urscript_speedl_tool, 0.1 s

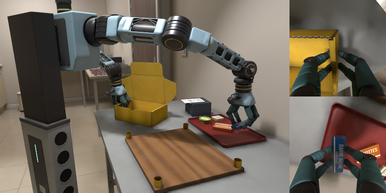R 384 332 839, 4 100 0, -58 2 81, 27, tips 19 -20 130, 19 23 130, -19 22 131, -19 -21 131. L -140 350 1182, 14 99 7, -81 7 58, 4, tips 19 6 130, 19 -15 131, -19 -14 130, -19 6 130. Base. Camera 401, -1 24 97, 100 4 0

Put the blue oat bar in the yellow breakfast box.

speedl(in_tool([0.036, 0.100, -0.162, 0.00, 0.00, 0.00]), a=5) # right
rq_move(227) # right
set_thumb([0.000, 0.000, 0.000]) # right
set_index([0.000, 0.000, 0.000]) # right
set_middle([0.000, 0.000, 0.000]) # right
set_ring([0.000, 0.000, 0.000]) # right
speedl(in_tool([0.000, -0.014, -0.003, 0.00, 0.00, 0.00]), a=5) # left
rq_move(255) # left
set_thumb([0.000, 0.019, 0.013]) # left
set_index([0.000, -0.036, 0.025]) # left
set_middle([0.000, -0.039, 0.025]) # left
set_ring([0.000, 0.030, 0.028]) # left
set_base([0.000, 0.000, 0.00])
